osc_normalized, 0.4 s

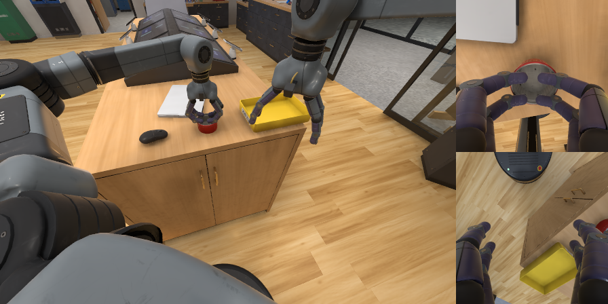R 530 76 183, 0 0 -100, 0 100 0, 151, tips 22 -87 176, 22 87 176, -22 87 176, -22 -87 176. L 589 397 42, 1 0 -100, 50 -87 0, 15, tips 22 18 156, 22 -17 156, -22 -17 156, -22 16 156. Camera 120 38 483, 59 32 -74, 47 -88 0

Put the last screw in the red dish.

[0.000, 0.000, 0.000, 0.000, 0.000, 0.000, -1.00, 0.000, 0.000, 0.000, 0.000, 0.000, 0.000, 0.000, 0.000, 0.000, 0.000, 0.000, 0.000, 0.001, 0.001, 0.092, 0.000, 0.000, 0.000, 0.79, 0.000, -0.006, 0.001, 0.000, 0.000, 0.000, 0.000, 0.000, 0.000, 0.000, 0.000, 0.000]
